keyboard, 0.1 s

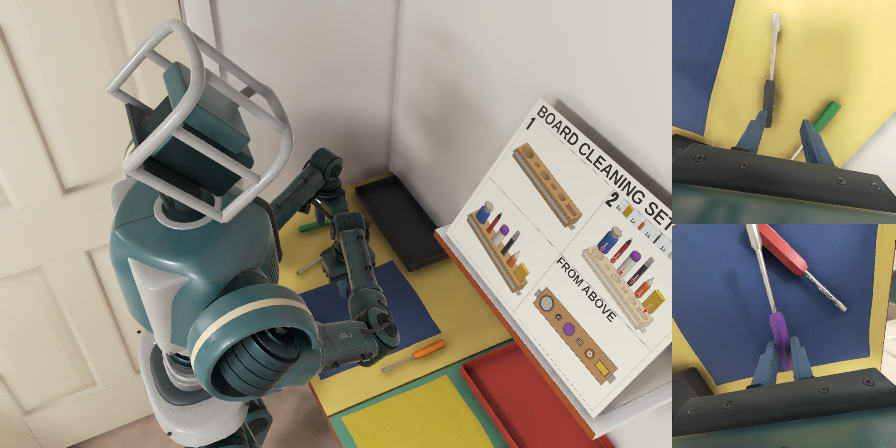R 20 1248 999, 0 100 -2, -91 -1 -41, 19. L -30 1236 1189, 0 100 -1, -61 1 79, 47. Base. Camera 2078, -1 72 70, 100 1 0

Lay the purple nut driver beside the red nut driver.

R> d4 f8 w3 x19 L> a10 w17 e4
